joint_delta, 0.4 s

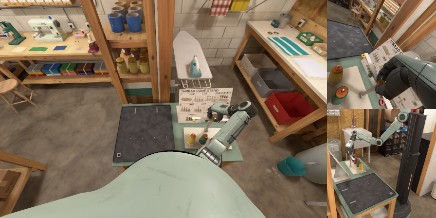R joints 35 30 75 36 -96 -72, 628 -228 1044, 0 0 -100, 71 71 0, 18, tips 20 38 148, 30 71 149, 8 79 150, -13 48 78. Torso joints 835. Base. Head 12 54. Camera 102 14 1806, 57 12 -81, 20 -98 0

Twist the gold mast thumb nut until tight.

R474397663374636836482t502520494i499493497m500488496r500500495 B500500501
